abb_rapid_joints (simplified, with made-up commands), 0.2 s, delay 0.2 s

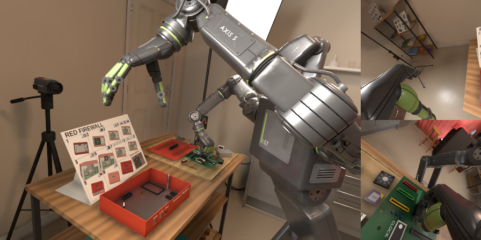R joints 31 110 -72 114 118 -71 -142, 149 -471 82, 7 -7 -100, -70 71 -10, 14, tips 15 27 124, 16 68 125, 7 45 63, -10 42 56, -22 41 51. L joints 111 24 -70 72 72 -98 45, 578 119 478, 0 0 -100, -100 0 0, 96, tips 15 12 123, 21 -106 124, 4 -106 125, -13 -107 122, -28 -104 102. Torso joints 444. Base. Camera 610 605 568, -26 -93 -25, -97 24 11
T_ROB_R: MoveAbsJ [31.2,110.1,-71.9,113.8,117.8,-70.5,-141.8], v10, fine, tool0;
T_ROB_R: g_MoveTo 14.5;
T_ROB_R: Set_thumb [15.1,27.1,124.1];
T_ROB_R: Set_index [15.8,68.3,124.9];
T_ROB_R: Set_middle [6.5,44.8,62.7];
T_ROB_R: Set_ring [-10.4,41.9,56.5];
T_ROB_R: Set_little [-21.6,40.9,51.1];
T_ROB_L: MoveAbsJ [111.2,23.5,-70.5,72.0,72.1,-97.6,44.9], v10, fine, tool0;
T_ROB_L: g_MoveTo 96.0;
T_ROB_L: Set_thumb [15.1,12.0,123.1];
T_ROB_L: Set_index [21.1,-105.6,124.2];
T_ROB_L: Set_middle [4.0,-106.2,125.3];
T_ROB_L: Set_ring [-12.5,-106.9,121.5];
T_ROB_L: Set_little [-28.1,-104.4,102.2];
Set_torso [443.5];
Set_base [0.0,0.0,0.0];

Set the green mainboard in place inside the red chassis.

T_ROB_R: MoveAbsJ [33.7,110.8,-63.0,116.9,122.7,-76.8,-130.8], v300, fine, tool0;
T_ROB_R: g_MoveTo 0.3;
T_ROB_R: Set_thumb [17.2,46.5,118.2];
T_ROB_R: Set_index [18.2,49.3,118.9];
T_ROB_R: Set_middle [6.5,44.8,62.6];
T_ROB_R: Set_ring [-10.6,42.2,56.3];
T_ROB_R: Set_little [-21.2,40.9,51.0];
T_ROB_L: MoveAbsJ [111.2,23.5,-70.5,72.0,72.1,-97.5,44.8], v10, fine, tool0;
Set_base [0.0,0.1,0.0];
